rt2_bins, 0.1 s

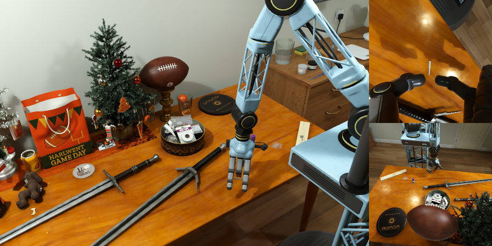R 385 269 59, 0 -1 -100, -70 71 0, 20, tips 0 -23 158, 30 120 161, 0 20 160, -30 120 161. Camera -437 1012 1060, 71 -41 -57, -52 -85 -3

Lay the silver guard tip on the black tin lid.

0 129 128 118 128 128 128 221 128 128 128 128 128 128 128 128 128 128 128 128
